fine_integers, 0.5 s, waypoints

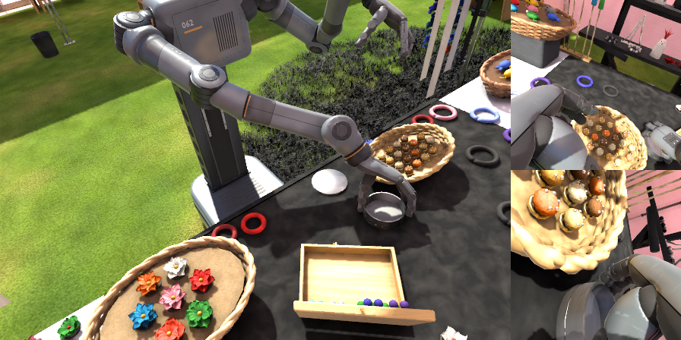R 773 82 21, 40 -30 -87, 66 75 4, 87, tips 17 -5 123, 28 97 125, 6 99 125, -17 97 121. L 528 301 276, 32 -69 -65, -81 -55 19, 96, tips 17 13 122, 29 -106 124, 6 -107 125, -18 -107 121. Camera 1076 -382 662, -66 31 -68, 53 84 -14
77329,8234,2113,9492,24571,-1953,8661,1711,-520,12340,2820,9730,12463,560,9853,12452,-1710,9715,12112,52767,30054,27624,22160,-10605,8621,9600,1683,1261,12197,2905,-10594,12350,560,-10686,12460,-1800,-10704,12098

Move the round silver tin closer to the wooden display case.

77339,8205,2130,9496,24567,-1954,7085,1708,643,12530,2831,9148,12581,560,9649,12450,-1716,9383,12113,52739,30048,27643,22164,-10600,8621,9600,1683,1261,12197,2905,-10594,12350,560,-10686,12460,-1800,-10705,12098
